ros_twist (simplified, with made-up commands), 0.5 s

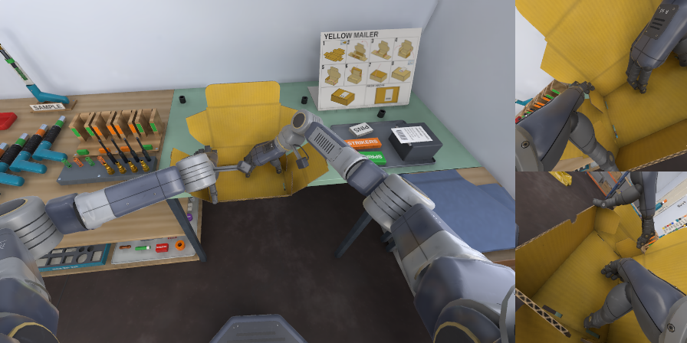R 598 -41 775, 11 3 -99, -9 100 2, 92, tips 15 -8 124, 19 99 125, 4 98 125, -12 99 122, -28 99 105. L 540 111 825, 9 1 -100, -99 -10 -9, 96, tips 14 37 105, 21 -130 107, 4 -132 107, -13 -131 104, -31 -125 83. Base. Camera 104 -2 1399, 62 -3 -78, -4 -100 0

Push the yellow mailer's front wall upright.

right_twist: {linear: {x: -0.002, y: 0.000, z: 0.001}, angular: {x: 0.00, y: 0.00, z: 0.00}}
right_gripper: {position: 0.076}
right_thumb: {thumb_x: 0.000, thumb_y: 0.000, thumb_z: 0.000}
right_index: {index_x: 0.000, index_y: 0.000, index_z: 0.000}
right_middle: {middle_x: 0.000, middle_y: 0.000, middle_z: 0.000}
right_ring: {ring_x: 0.000, ring_y: 0.000, ring_z: 0.000}
right_little: {little_x: 0.000, little_y: 0.000, little_z: 0.000}
left_twist: {linear: {x: 0.019, y: -0.045, z: -0.004}, angular: {x: 0.01, y: -0.03, z: 0.60}}
left_gripper: {position: 0.096}
left_thumb: {thumb_x: 0.006, thumb_y: -0.001, thumb_z: 0.003}
left_index: {index_x: 0.000, index_y: 0.000, index_z: 0.000}
left_middle: {middle_x: 0.001, middle_y: 0.003, middle_z: 0.001}
left_ring: {ring_x: 0.000, ring_y: 0.000, ring_z: 0.000}
left_little: {little_x: 0.000, little_y: 0.000, little_z: 0.000}
cmd_vel: {linear: {x: 0.000, y: 0.000}, angular: {z: 0.000}}
